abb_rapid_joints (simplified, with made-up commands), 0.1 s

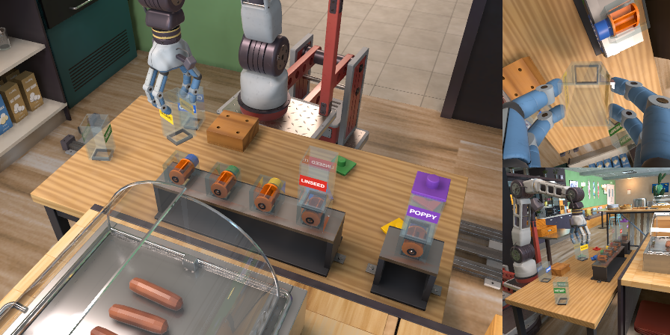R joints -4 8 97 1 74 20, 797 39 233, 3 2 -100, 96 -28 2, 51, tips 18 -33 146, 18 34 146, -18 34 146, -18 -33 146. Torso joints 223. Base. Camera 1538 699 865, -65 -40 -65, -52 86 -1
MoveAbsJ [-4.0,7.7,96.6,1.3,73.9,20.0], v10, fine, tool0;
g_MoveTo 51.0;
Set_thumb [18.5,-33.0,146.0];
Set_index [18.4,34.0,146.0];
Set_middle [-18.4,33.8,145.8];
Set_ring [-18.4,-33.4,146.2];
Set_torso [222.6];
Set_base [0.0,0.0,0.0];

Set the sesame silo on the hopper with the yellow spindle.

MoveAbsJ [-10.2,7.7,94.3,2.3,75.3,21.0], v400, fine, tool0;
g_MoveTo 36.1;
Set_thumb [18.5,-0.8,134.6];
Set_index [18.4,-11.5,126.5];
Set_middle [-18.4,-10.8,127.3];
Set_ring [-18.4,11.3,126.6];
